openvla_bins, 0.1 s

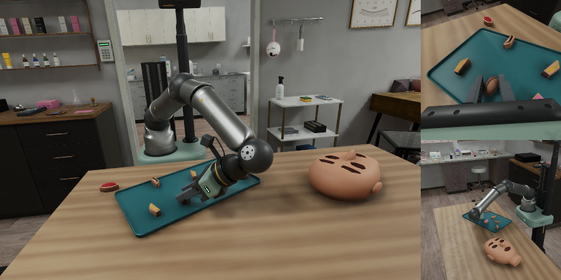R -69 141 605, -76 47 45, 32 -33 89, 28. Camera 363, -5 -94 -34

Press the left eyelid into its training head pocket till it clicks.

128 128 128 128 128 128 0
